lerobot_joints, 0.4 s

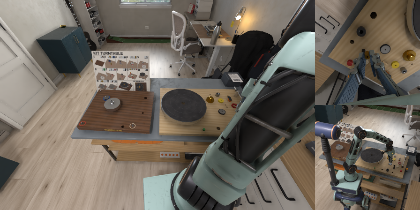R joints 45 16 -6 111 4 43 -11, 338 -368 157, 12 -13 -98, 68 73 -1, 13. Torso joints 355. Base. Camera -2 124 640, 66 -9 -74, -14 -99 0
{"j1.pos": 45.2, "j2.pos": 15.9, "j3.pos": -6.2, "j4.pos": 111.4, "j5.pos": 3.8, "j6.pos": 42.8, "j7.pos": -10.6, "grip.pos": 9, "t1.pos": 355.2, "forward.pos": 0.0, "left.pos": 0.0, "turn_left.pos": 0.0}

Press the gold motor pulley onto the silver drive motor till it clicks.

{"j1.pos": 36.1, "j2.pos": 9.8, "j3.pos": -1.4, "j4.pos": 119.3, "j5.pos": 1.5, "j6.pos": 40.9, "j7.pos": -5.9, "grip.pos": 5, "t1.pos": 355.2, "forward.pos": 0.0, "left.pos": 0.0, "turn_left.pos": 0.0}
